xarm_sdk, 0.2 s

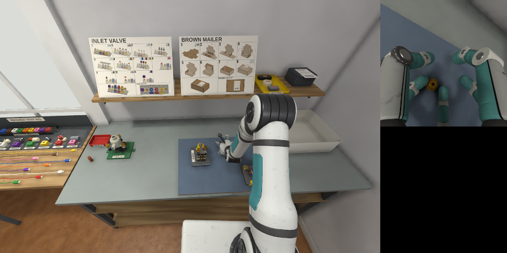R 661 -34 60, 79 -5 -62, -25 -94 -24, 55, tips 0 -36 147, 33 -11 146, 21 29 147, -21 29 147, -34 -11 147. Base. Camera 24 188 857, 71 1 -71, 2 -100 0
arm.set_servo_cartesian([660.9, -34.0, 59.9, -158.4, -48.4, -31.5])
arm.set_gripper_position(295)
arm.move_thumb(0.0, -35.7, 146.5)
arm.move_index(33.3, -11.1, 146.3)
arm.move_middle(20.5, 28.7, 146.6)
arm.move_ring(-20.8, 28.6, 146.7)
arm.move_little(-33.6, -10.9, 146.7)
base.move(0.0, 0.0, 0.0)

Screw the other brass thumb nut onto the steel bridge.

arm.set_servo_cartesian([663.0, -34.3, 56.0, -162.3, -43.0, -28.7])
arm.move_thumb(0.0, -35.9, 146.5)
arm.move_index(32.6, -10.4, 146.3)
arm.move_middle(20.4, 28.9, 146.5)
arm.move_ring(-20.5, 28.5, 146.0)
arm.move_little(-32.9, -10.6, 146.3)
base.move(-0.1, 0.0, 0.0)
